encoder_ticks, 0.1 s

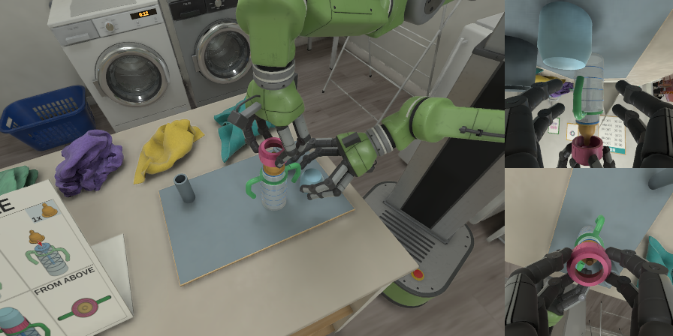R joints 6 2 77 28 128 136 -153, 559 -247 192, 1 -1 -100, 10 -99 1, 40, tips 19 -27 146, 18 28 146, -18 28 146, -18 -27 146. L joints -50 0 11 84 145 42 106, 503 -210 91, 73 -49 -48, 56 83 0, 67, tips 18 42 147, 18 -42 147, -18 -42 147, -18 42 147. Torso joints 786. Base. Camera 803 7 563, -38 -51 -77, -75 66 -7
2113,2065,2930,2370,3510,3597,309,40,19,-27,146,18,28,146,-18,28,146,-18,-27,146,1480,2044,2170,3005,3700,2530,3259,67,18,42,147,18,-42,147,-18,-42,147,-18,42,147,786,0,0,2048

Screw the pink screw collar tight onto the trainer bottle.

2113,2055,2883,2401,3544,3548,343,25,19,-5,139,19,-4,133,-17,-3,134,-17,4,134,1492,2104,2154,2938,3712,2502,3262,68,18,41,147,18,-42,147,-18,-42,147,-18,42,147,786,0,0,2048
